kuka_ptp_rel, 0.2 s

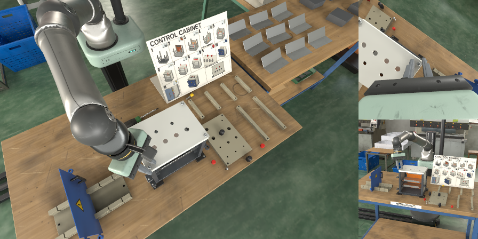R joints 23 61 37 40 -17 70 -44, 791 -83 242, 28 24 -93, 65 -76 0, 21. Torso joints 593. Base. Camera 935 -81 750, -40 26 -88, 52 86 2

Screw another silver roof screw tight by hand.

PTP_REL {A1 -1.68, A2 4.04, A3 1.74, A4 -8.70, A5 -0.14, A6 7.43, A7 -11.24}
